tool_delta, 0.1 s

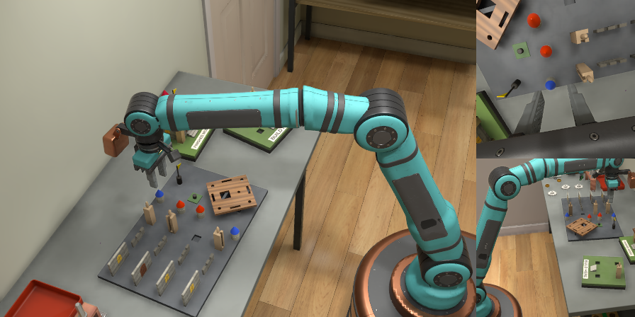R -262 1078 1003, 0 100 0, -44 0 -90, 35. Camera 1214, -3 71 70, 100 4 0

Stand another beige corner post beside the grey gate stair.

R495552509500500498500
